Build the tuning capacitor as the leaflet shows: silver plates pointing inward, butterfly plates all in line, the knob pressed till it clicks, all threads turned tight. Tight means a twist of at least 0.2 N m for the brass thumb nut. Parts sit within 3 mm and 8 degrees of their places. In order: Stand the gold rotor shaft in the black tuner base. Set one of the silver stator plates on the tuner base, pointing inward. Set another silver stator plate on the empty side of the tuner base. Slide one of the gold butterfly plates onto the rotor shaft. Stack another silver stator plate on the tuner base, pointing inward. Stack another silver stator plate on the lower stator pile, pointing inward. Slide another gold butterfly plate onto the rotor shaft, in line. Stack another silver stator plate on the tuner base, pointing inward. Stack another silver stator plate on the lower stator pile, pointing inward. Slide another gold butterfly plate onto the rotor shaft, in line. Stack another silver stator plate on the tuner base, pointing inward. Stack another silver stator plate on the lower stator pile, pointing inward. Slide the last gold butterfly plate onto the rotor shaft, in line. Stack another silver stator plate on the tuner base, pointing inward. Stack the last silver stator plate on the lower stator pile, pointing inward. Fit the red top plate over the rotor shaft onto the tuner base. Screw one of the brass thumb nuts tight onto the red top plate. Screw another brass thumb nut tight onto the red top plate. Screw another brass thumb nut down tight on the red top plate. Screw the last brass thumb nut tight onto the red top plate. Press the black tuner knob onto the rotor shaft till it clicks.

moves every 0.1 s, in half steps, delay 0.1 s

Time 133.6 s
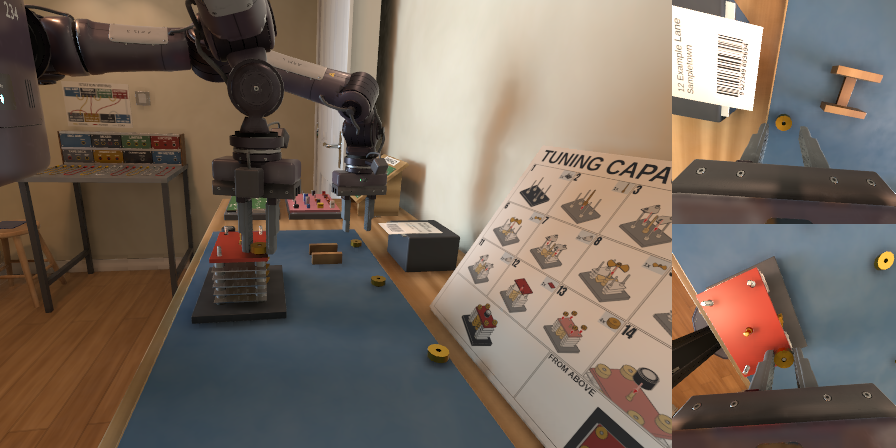C517 R477554372500600500597500478024e475459302 L516567444500600500404500471040e442478439

R499500497500616500508e506520500
R497500497500600500500
R496498499500516500500
R498498499500430500500e495486507
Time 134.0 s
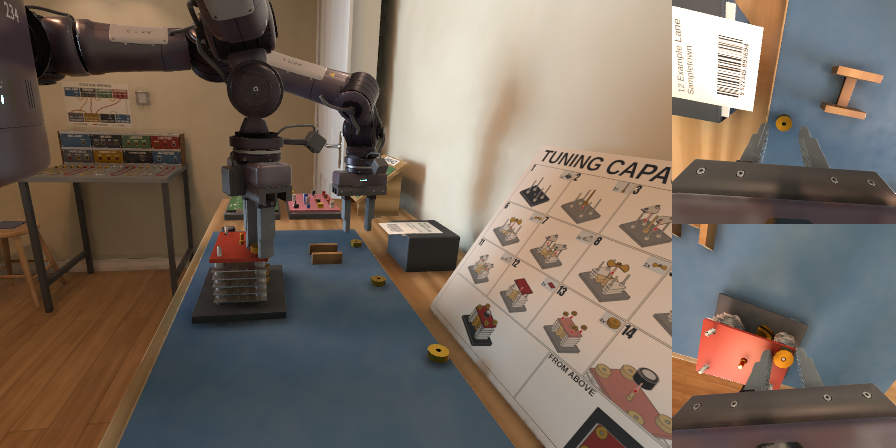C517 R477554372500600500557500418032e476461302 L517567444500600500404500471040e442478439

R497498501500392500500
R497498501500384500500
R498498499500384500500e492476510
R498498499500384500500
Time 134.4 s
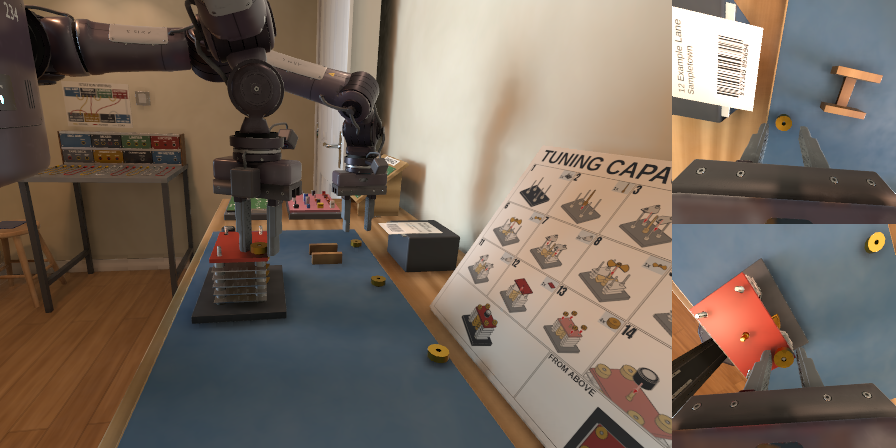C517 R477554372500600500600500495032e474456303 L516567444500600500404500471040e442478439

R496498499500384500500e490474511
R496500499500384500500
R498498499500384500500
R498498499500384500500e486474514
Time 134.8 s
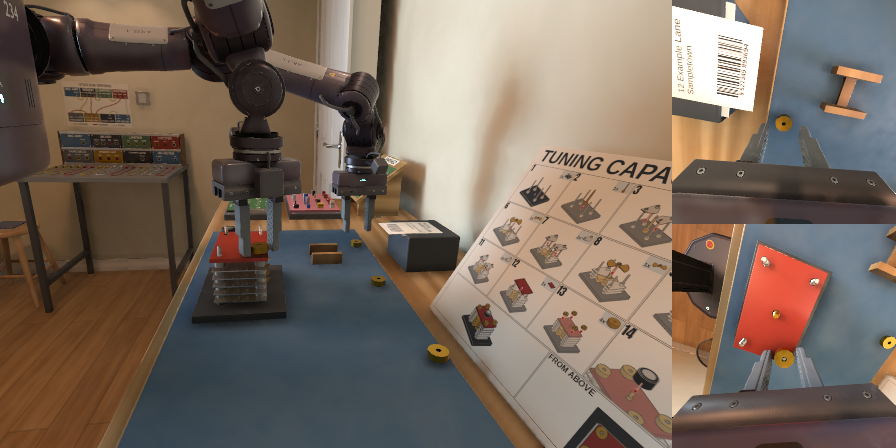C517 R477554372500600500574500567032e472452305 L516567444500600500404500471040e442478439

R498498499500384500500
R498498499500384500500
R498498499500384500500e484474515
R498500499500386500500
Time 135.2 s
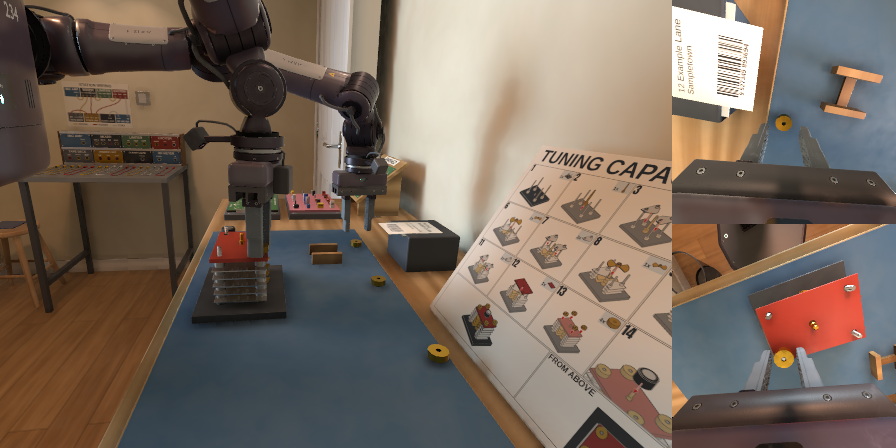C517 R477554372499600500495500600032e469446307 L516567444500600500404500471040e442478439

R498498499500386500500
R497498497502384501500e495492509
R499498497502384501500e501500503
R499500497500384500500e501502504
